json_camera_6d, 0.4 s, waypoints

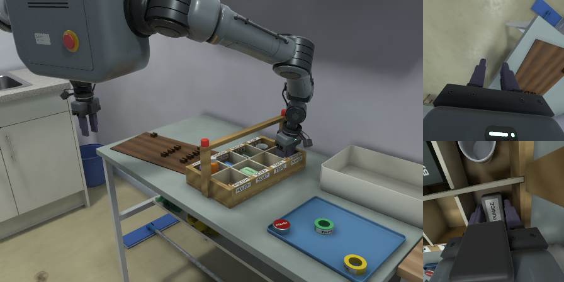R 267 73 1394, -11 84 54, 75 -29 60, 47. L -459 -39 1417, 2 92 40, 51 -35 79, 34. Base. Camera 666, -3 -92 -40
{"right": {"position": [0.267, 0.073, 1.394], "rotation": [-0.652, -0.469, 0.596, 0.750, -0.286, 0.597], "gripper": 0.047}, "left": {"position": [-0.459, -0.039, 1.417], "rotation": [-0.861, -0.182, 0.475, 0.508, -0.353, 0.786], "gripper": 0.034}, "base": [0.000, 0.000, 0.000]}

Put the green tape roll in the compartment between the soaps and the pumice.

{"right": {"position": [0.266, 0.065, 1.391], "rotation": [-0.643, -0.468, 0.607, 0.759, -0.282, 0.587], "gripper": 0.047}, "left": {"position": [-0.460, -0.039, 1.417], "rotation": [-0.863, -0.180, 0.473, 0.505, -0.361, 0.784], "gripper": 0.034}, "base": [0.000, 0.000, -0.001]}
